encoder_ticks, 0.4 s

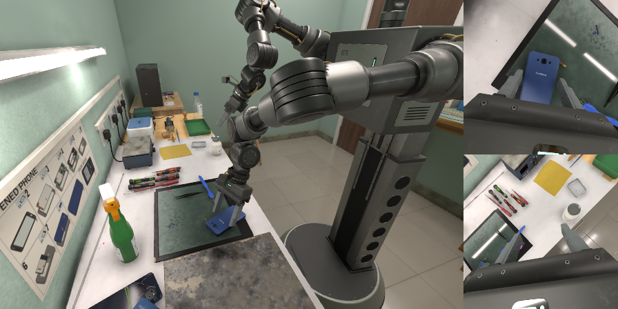R joints 119 6 -129 120 -71 -16 45, 540 -174 235, 52 -25 -82, -43 -90 0, 79. L joints 88 7 -125 87 -65 -22 25, 581 159 35, 34 22 -91, 54 -84 0, 70. Torso joints 740. Camera 636 651 521, -14 -87 -48, -99 16 0
3398,2111,584,3416,1245,1861,2560,79,3049,2130,631,3032,1310,1795,2329,70,740

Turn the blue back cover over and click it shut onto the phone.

3398,2111,584,3416,1245,1862,2560,79,3048,2129,632,3036,1307,1794,2334,65,740
